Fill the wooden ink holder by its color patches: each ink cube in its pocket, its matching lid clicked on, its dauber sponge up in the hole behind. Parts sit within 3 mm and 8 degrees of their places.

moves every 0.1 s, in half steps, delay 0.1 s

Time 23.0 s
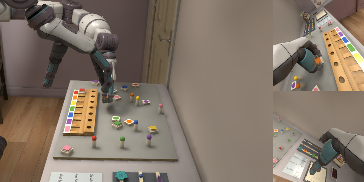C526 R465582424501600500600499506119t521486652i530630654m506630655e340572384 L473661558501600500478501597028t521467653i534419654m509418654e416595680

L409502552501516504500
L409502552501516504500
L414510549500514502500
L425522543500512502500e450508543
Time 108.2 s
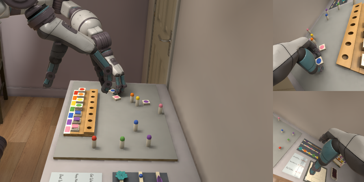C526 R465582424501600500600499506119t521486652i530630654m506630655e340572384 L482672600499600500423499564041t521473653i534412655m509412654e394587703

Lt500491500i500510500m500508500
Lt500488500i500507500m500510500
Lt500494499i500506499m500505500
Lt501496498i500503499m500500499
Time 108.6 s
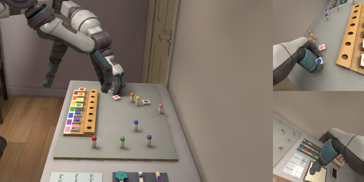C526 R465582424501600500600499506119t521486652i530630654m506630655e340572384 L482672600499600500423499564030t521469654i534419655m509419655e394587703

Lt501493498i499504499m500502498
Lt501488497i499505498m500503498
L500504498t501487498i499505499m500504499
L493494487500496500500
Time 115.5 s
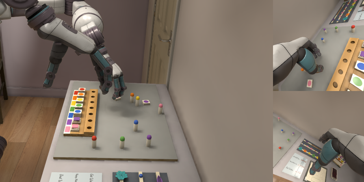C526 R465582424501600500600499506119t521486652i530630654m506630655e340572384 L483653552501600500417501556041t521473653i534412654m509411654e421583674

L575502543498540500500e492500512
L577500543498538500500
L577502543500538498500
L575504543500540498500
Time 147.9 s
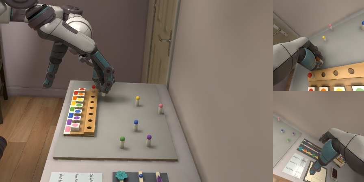C526 R465582424501600500600499506119t521486652i530630654m506630655e340572384 L469659574501600500405501468006t521457653i535429655m508431654e416602678

L444508496
L469512498
hold
L498502500
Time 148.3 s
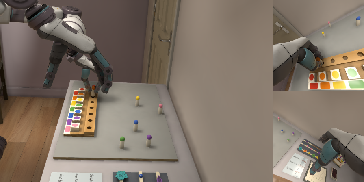C526 R465582424501600500600499506119t521486652i530630654m506630655e340572384 L459660574501600500405501468006t521457653i535429655m508431654e415603680

hold
hold
L505502503491500508500
L508506507482500512500
L506508507486498509500t502491498i498508497
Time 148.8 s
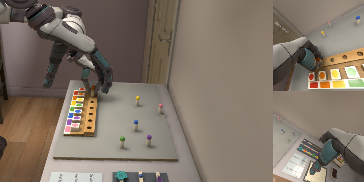C526 R465582424501600500600499506119t521486652i530630654m506630655e340572384 L459661574498600498405498468006t521457653i535429655m508431654e415604680

L501508504
L502504500500500498500
L502504498502502491500
L495506497505500485500
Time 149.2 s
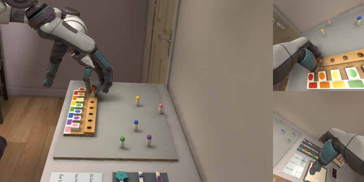C526 R465582424501600500600499506119t521486652i530630654m506630655e340572384 L460662575495600492406492468006t521457653i535430655m508431654e412605683

L489510498508500480500
L491514498505500485500e503504495
L496516499
L500512500
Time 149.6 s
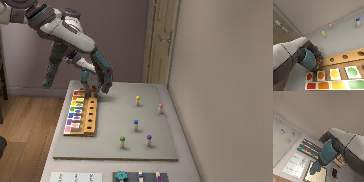C526 R465582424501600500600499506119t521486652i530630654m506630655e340571384 L459664574506600496405504468006t521457653i535430655m508431654e412607682

hold
hold
hold
L500502500t502495499i499504499m500501500
L500504500t499500500i500501500m500501500
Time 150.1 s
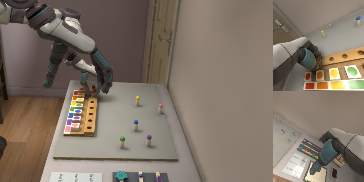C526 R465582424500600500600500506119t521486652i530630654m506630655e340572384 L459665574506600496405505468006t521457653i535430655m508431654e412607682

Lt500501500i500499500m500499500
hold
Lt500501500i500499500m500498500
L500498500t500501500i500499500m500498500
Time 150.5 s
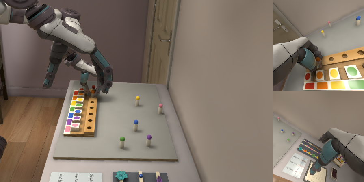C526 R465582424501600500600500506119t521486652i530630654m506630655e340572384 L459666574506600496405505468009t521459653i535428655m508430654e412608682

L500474500t500505500i499495499m500494500
L504450499t501507500i499489499m500490500
L520434498i499492499e511462496
L540436496t501502500i500496500e516460488
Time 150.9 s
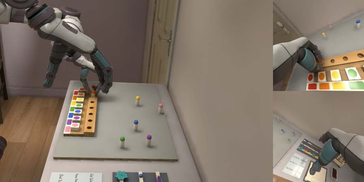C526 R465582424501600500600499506119t521486652i530630654m506630655e340572384 L459659574506600496405505468023t521464653i534421654m508422654e412606682

L572458493t500499500e519472482
L596490490i500501500m501500500e521488475
L610510489e522498471
L612514490e523502466
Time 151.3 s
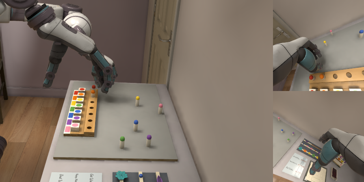C526 R465582424500600500600500506119t521486652i530630654m506630655e340571384 L475653572506600496405504468025t521464653i534419654m509419654e416600679

L610514489e523506464
L608516489e524504460
L606516490e525506456
L600516491502502498500e525502456
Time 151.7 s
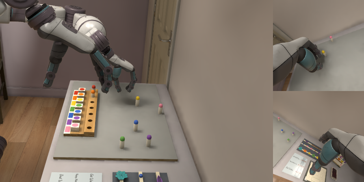C526 R465582424501600500600499506119t521486652i530630654m506630655e340571384 L498656570505600496405504468025t521464653i534420654m509420654e422600671

L578512492503502503500e525498456
L552506493506500509500e524492458
L523504495506500507500
L508500498
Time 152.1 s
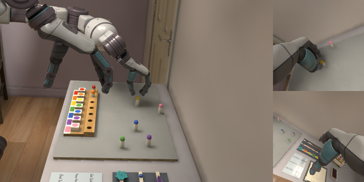C526 R465582424500600500600500506119t521486652i530630654m506630655e340571384 L513658569500600500405500469025t521464653i534420654m509420654e427599661

L500500502500500500500
hold
hold
hold
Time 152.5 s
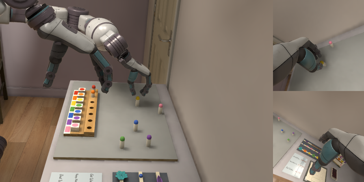C526 R465582424501600500600499506119t521486652i530630654m506630655e340571384 L513658569499600500405499469025t521464653i534420654m509420654e428599660

L500500498
L500500498
hold
hold
L500516500
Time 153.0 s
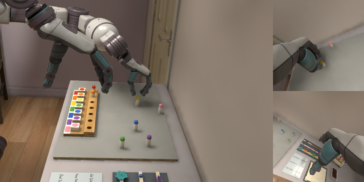C526 R465582424501600500600499506119t521486652i530630654m506630655e340572384 L513658568500600500405500469025t521464653i534420654m509420654e428599660

L500530500
L498540500
L500538502
L500530502
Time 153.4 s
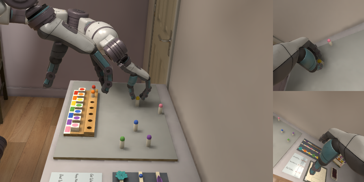C526 R465582424500600500600500506119t521486652i530630654m506630655e340572384 L513664568499600500405499469025t521464653i534420654m509420654e427602660

L500518500e500502498
L498508498
L500502500
hold
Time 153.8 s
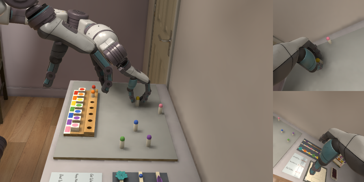C526 R465582424501600500600499506119t521486652i530630654m506630655e340571384 L513667568500600500405500469025t521464653i534420654m509420654e427603659

hold
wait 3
L498498500
hold
hold
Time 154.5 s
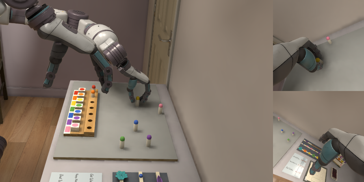C526 R465582424500600500600500506119t521486652i530630654m506630655e340572384 L513667569500600500405500469025t521464653i534420654m509420654e427604660

hold
Lt500496500i500503500m500503500
Lt500495500i500504500m500504500
Lt500495500i500504500m500504500
Lt500495500i500505500m500505500
Lt500495500i500505500m500504500
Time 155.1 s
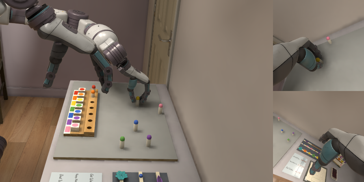C526 R465582424500600500600500506119t521486652i530630654m506630655e340572384 L513667569500600500405500469016t521460653i534423654m509423654e427604660

Lt500495500i500505500m500505500
Lt500500499i499500500m500505500
Lt500497499i499501500m499500500
Lt501493498i499503499m499501499
